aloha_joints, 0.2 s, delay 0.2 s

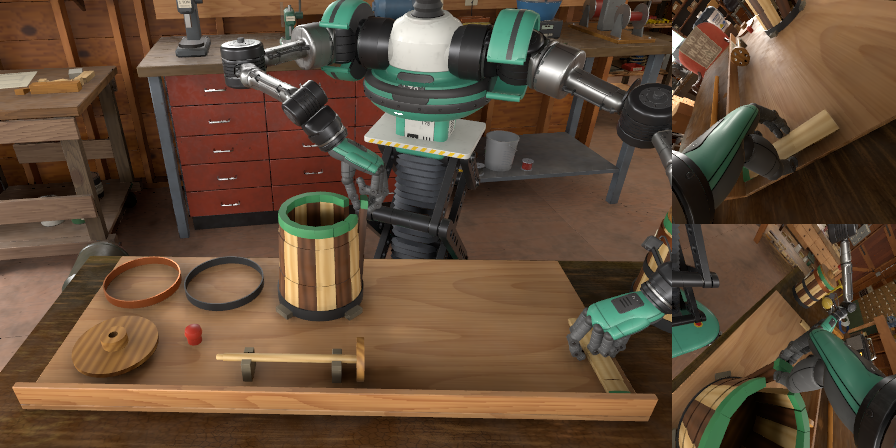R joints 94 27 -88 86 119 -69 -68, 466 31 971, 10 5 -99, -49 87 -1, 9, tips 16 37 125, 22 61 127, 4 61 128, -10 40 66, -21 39 60. L joints 68 69 -86 57 136 -65 -97, 471 484 787, 0 -1 -100, -42 91 0, 39, tips 15 -20 124, 24 -74 125, 6 -75 125, -10 -40 66, -21 -39 60. Torso joints 255. Base. Camera 1251 368 1440, -76 -39 -52, -45 90 -1
[1.184, 1.212, -1.494, 0.987, 2.365, -1.133, -1.699, 0.41, 0.015, -0.020, 0.124, 0.024, -0.074, 0.125, 0.006, -0.075, 0.125, -0.010, -0.040, 0.066, -0.021, -0.039, 0.060, 1.644, 0.474, -1.537, 1.501, 2.069, -1.199, -1.193, 0.09, 0.016, 0.037, 0.125, 0.022, 0.061, 0.127, 0.004, 0.061, 0.128, -0.010, 0.040, 0.066, -0.021, 0.039, 0.060, 0.255, 0.000, 0.000, 0.000]

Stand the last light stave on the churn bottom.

[1.181, 1.210, -1.495, 0.982, 2.368, -1.133, -1.702, 0.42, 0.015, -0.020, 0.124, 0.024, -0.074, 0.125, 0.006, -0.074, 0.126, -0.010, -0.040, 0.066, -0.021, -0.039, 0.060, 1.595, 0.386, -1.523, 1.227, 2.197, -1.304, -1.298, 0.00, 0.016, 0.051, 0.120, 0.021, 0.054, 0.126, 0.005, 0.054, 0.125, -0.010, 0.041, 0.066, -0.021, 0.039, 0.060, 0.255, 0.000, 0.000, 0.000]
